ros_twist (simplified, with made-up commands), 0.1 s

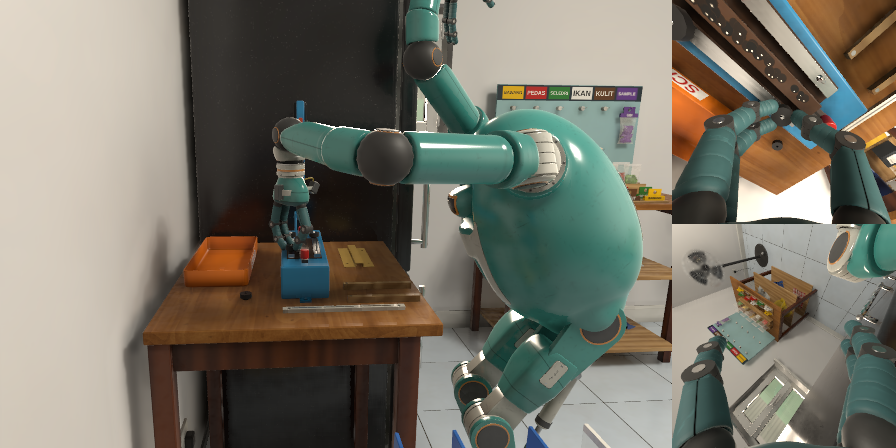R 119 -243 624, -49 -50 -71, 70 26 -66, 126, tips 0 -75 146, 12 74 147, -12 74 147. L 550 176 98, -1 0 -100, -77 63 1, 14, tips 0 16 144, 12 -14 145, -12 -15 146. Base. Camera 386 1253 381, 6 -97 -21, -100 -7 1

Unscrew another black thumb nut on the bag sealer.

right_twist: {linear: {x: 0.000, y: 0.000, z: 0.000}, angular: {x: 0.00, y: 0.00, z: 0.00}}
right_gripper: {position: 0.126}
right_thumb: {thumb_x: 0.000, thumb_y: 0.000, thumb_z: 0.000}
right_index: {index_x: 0.000, index_y: 0.000, index_z: 0.000}
right_middle: {middle_x: 0.000, middle_y: 0.000, middle_z: 0.000}
left_twist: {linear: {x: 0.000, y: 0.000, z: 0.000}, angular: {x: 0.00, y: -0.04, z: 2.21}}
left_gripper: {position: 0.001}
left_thumb: {thumb_x: 0.000, thumb_y: 0.000, thumb_z: 0.000}
left_index: {index_x: 0.000, index_y: 0.000, index_z: 0.000}
left_middle: {middle_x: 0.000, middle_y: 0.000, middle_z: 0.000}
cmd_vel: {linear: {x: 0.000, y: 0.000}, angular: {z: 0.00}}
